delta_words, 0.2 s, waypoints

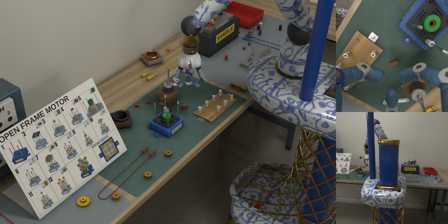R 79 1104 1594, -1 100 -1, -88 -1 47, 23, tips 0 -20 132, 17 9 132, -17 9 133. Base. Camera 1257, 0 61 79, 100 0 0

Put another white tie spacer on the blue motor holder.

R right 38 down 26 away 11 cw 2 tipright 1 open 1t500500500i500500500m500500500 B500500500
